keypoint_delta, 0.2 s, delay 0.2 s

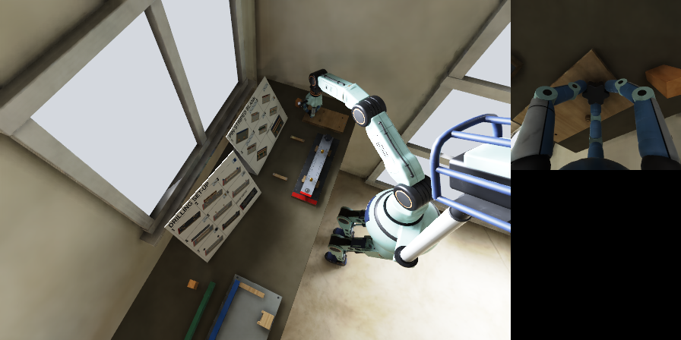R 289 1195 1017, 1 100 -1, 6 1 100, 33, tips 0 -24 147, 21 12 147, -21 12 147. Base. Camera 1238, -3 88 47, 100 3 0

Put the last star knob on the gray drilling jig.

R500479500502499513498500482t500513495i483490492m517490492 B500500500
